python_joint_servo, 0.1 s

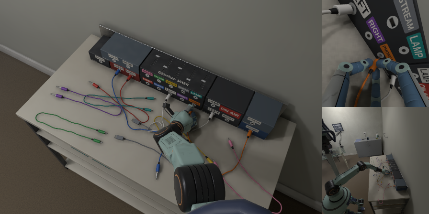R joints -39 67 69 65 -41 17, 649 392 26, 87 0 -50, 25 -86 44, 12, tips 0 -15 146, 9 5 144, -14 10 147. Torso joints 234. Base. Camera 64 225 1046, 46 24 -86, 49 -87 2
arm.servo_j([-0.676, 1.162, 1.202, 1.130, -0.710, 0.302])
arm.gripper.move(0.012)
arm.move_thumb(0.000, -0.015, 0.146)
arm.move_index(0.009, 0.005, 0.144)
arm.move_middle(-0.014, 0.010, 0.147)
torso.move(0.234)
base.move(0.000, 0.000, 0.000)

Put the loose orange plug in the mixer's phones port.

arm.servo_j([-0.679, 1.180, 1.212, 1.055, -0.752, 0.377])
arm.gripper.move(0.014)
arm.move_index(0.010, 0.006, 0.144)
arm.move_middle(-0.015, 0.010, 0.146)
